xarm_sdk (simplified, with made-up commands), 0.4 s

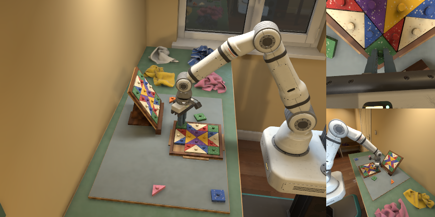R 566 -25 49, 0 -1 -100, 56 83 0, 12. Base. Camera 522 1093 925, 10 -81 -58, -99 -13 2
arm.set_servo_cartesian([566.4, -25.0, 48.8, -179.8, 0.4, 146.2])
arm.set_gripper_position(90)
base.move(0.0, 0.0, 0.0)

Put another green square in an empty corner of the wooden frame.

arm.set_servo_cartesian([566.2, -24.0, 42.5, -179.8, 0.5, 146.2])
arm.set_gripper_position(60)
